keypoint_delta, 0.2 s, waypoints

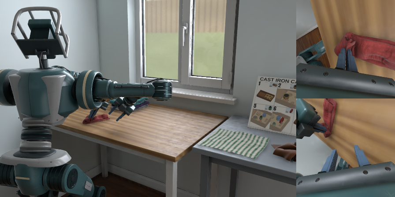R -196 458 1447, -65 71 26, 72 69 -8, 46. L -353 494 1549, -49 84 -22, 78 54 33, 4. Base. Camera 1291, 0 24 97, 100 1 0

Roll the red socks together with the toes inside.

R500500500 L502500500509508506487492497 B500500500
